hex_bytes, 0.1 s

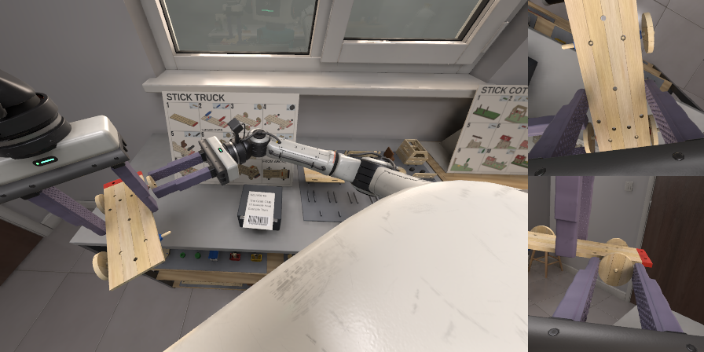R -232 300 242, -84 0 -54, -54 -1 84, 43. L -246 283 156, 1 100 0, -84 0 -54, 72. Base. Head -33 49. Camera 499, 0 75 66, 100 0 0

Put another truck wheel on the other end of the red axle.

7FE7FD81D800800800BE980080080080080080084D800800800800800
